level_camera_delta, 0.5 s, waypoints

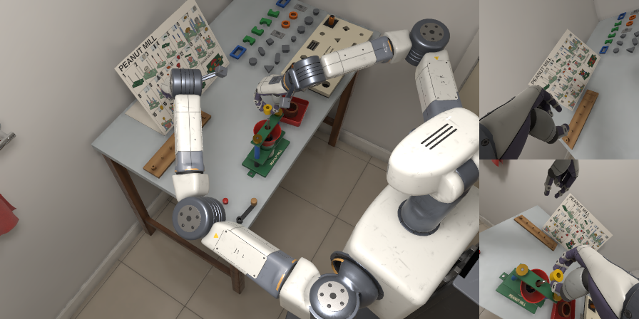R 64 1020 813, 0 100 1, -87 0 50, 19, tips 15 31 124, 24 65 125, 7 65 125, -10 42 56, -22 42 51. L -179 966 794, -1 100 0, 44 0 -90, 15, tips 15 -25 125, 15 -68 125, 6 -43 74, -10 -40 66, -21 -40 59. Base. Camera 1268, -2 85 53, 100 2 0

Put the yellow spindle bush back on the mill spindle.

R501513493499506500485t501515495i499491497m500493497r500500500l501499500 L499501500500500500501t500500500i499500500m500500500r500500500l500500500 B500500500
